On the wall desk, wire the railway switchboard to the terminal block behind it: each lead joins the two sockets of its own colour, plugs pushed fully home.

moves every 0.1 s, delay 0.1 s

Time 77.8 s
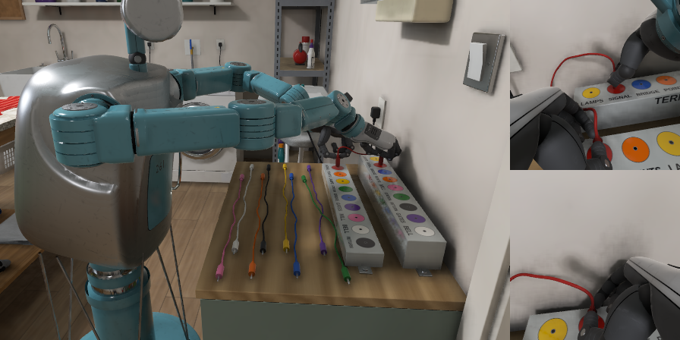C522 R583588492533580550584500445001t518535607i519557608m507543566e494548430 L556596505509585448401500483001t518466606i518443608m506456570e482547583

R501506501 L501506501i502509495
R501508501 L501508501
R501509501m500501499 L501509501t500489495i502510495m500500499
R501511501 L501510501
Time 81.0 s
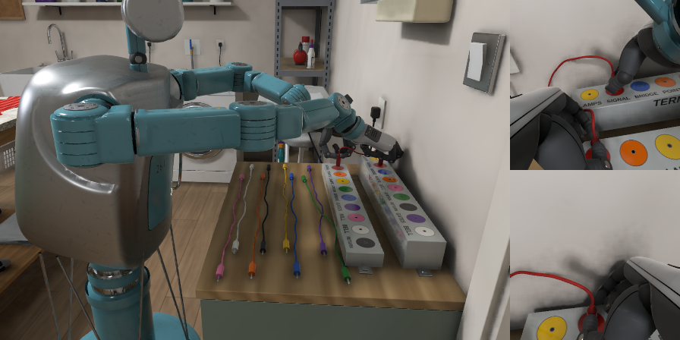C522 R583589491533580550583500445008t517531607i518563608m506543574e494549430 L557595504509585448401500483002t518467606i519443608m506456574e483547582

Lt503475484i505521483
Li505522483m500500497
Lt503475484m500500497
Lt503475483i505523482m500500497
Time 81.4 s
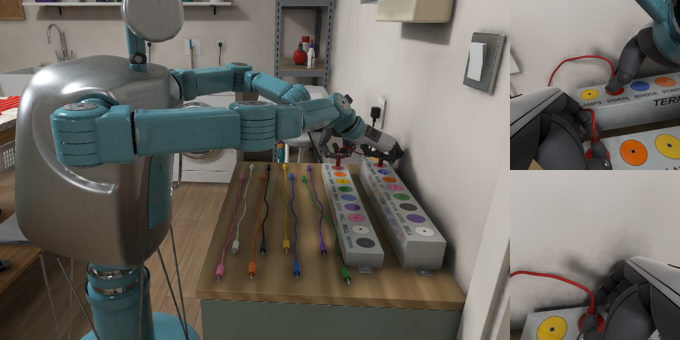C522 R583589491533580550583500445008t517531607i518563608m506543574e494549430 L557595504509585448401500483001t518465607i519443608m506456571e483547582

L500501501m500500497
L500502502t503475482m500500497
L500502502
L500504502i505524482m500500497
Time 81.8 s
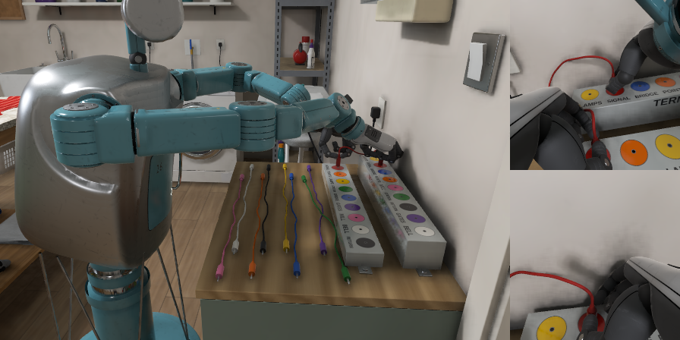C522 R583589491533580550583500445008t517531607i518563608m506543574e494549430 L557595504509585448401500483001t518465607i519443609m506456567e482547582

L499505502
hold
Lt502474481m500499498
hold
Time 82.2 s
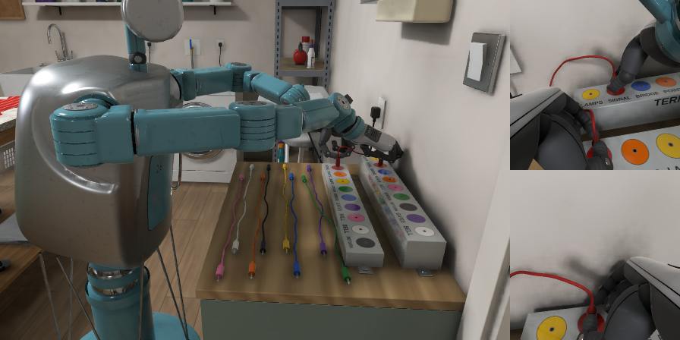C522 R583589491533580550583500445008t517531607i518563608m506543574e494549430 L557595505509585448401500483001t520466608i519444608m506456565e482547583

R500500500
hold
hold
L500506501
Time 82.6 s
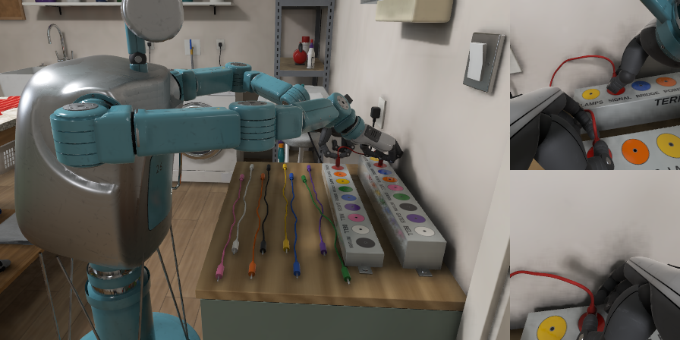C522 R583589491533580550583500445008t517531607i518563608m506543574e494549430 L557595505509585448401500483001t520466608i519444608m506455563e482547583

hold
L500508501
L500509501
L499510501
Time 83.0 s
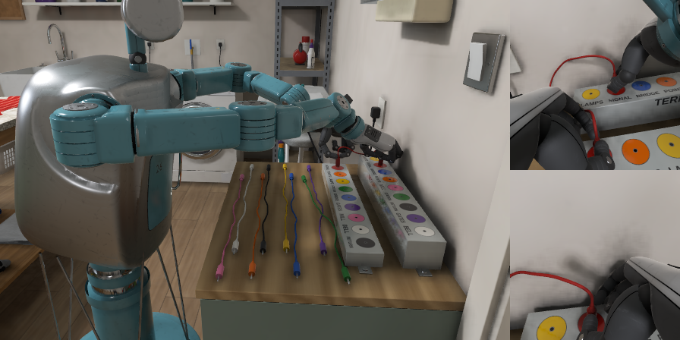C522 R583589491533580550583500445008t517531607i518563608m506543574e494549430 L557595505509585447401501484001t522466608i519445607m506455563e482547583

L499511501
L499512501
L498513501
L498513501
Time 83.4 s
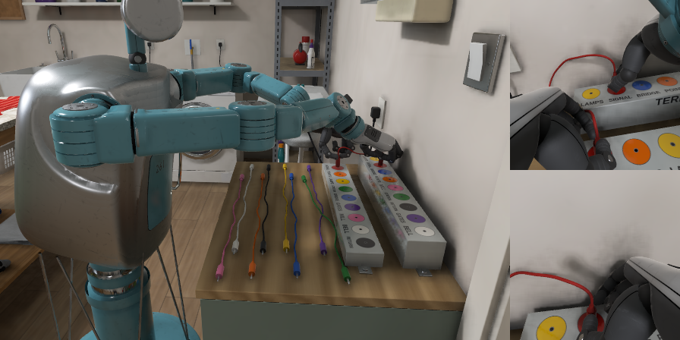C522 R583589491533580550583500445008t517531607i518563608m506543574e494549430 L557596505510584447401501484000t523466608i519446606m506455563e482548583

hold
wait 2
L498513501
L498513502
L498514502
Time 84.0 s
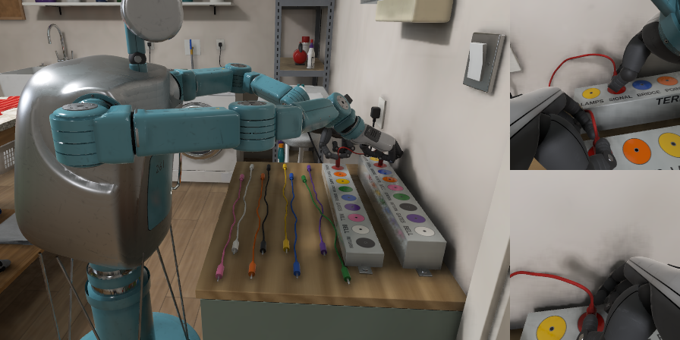C522 R583589491533580550583500445008t517531607i518563608m506543574e494549430 L557596505510584447401501484000t524465607i519446606m506455563e482548583

L498515502
L497516502
L497513501
hold
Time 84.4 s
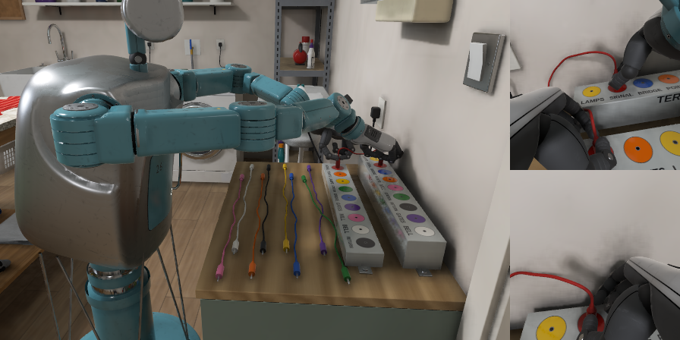C522 R583589491533580550583500445008t517531607i518563608m506543574e494549430 L557597505510584447401501484000t524464607i519445606m506455563e482548583

hold
Rt500499500i499502500 L498508501t499475482i505522485
R500500500 L499503500t498481488i503515491m500500502e501496499
L499502500t496495496i500502498m500501507
L497502501t493511503i498490501m500500507
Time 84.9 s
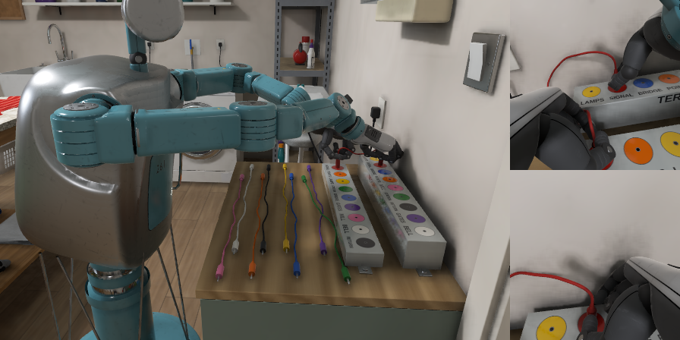C522 R583589491533580550583500445009t517530607i517565608m506543574e494549429 L558597504509585448401500484000t526456603i519448606m506456565e483547582

R499498501 L496501504t493517505i498487502m500501505
R499498500 L498500505t492518505i498488502m500500502
R498494497 L500495506t491512502i499495501m500500502
R496488493 L499487506t497502499i500499500m500500504
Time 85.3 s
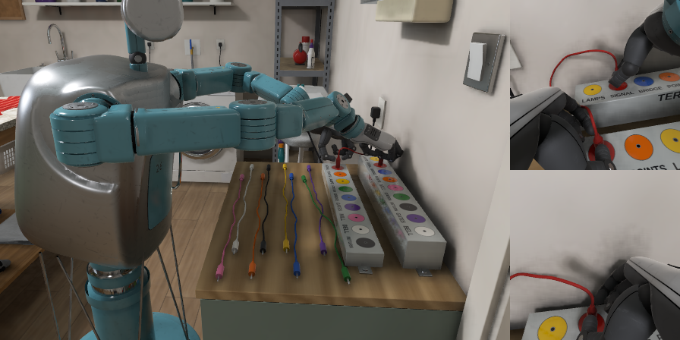C522 R583588491533580550584500445010t517530607i517565608m506543574e494548429 L557597506509585448401500483012t519473608i517435608m506456570e482547583

R493477489 L498476511t500497498i500501500
R491472486 L497470514t502495498m500500502
R494480490 L498479510m500500501
hold
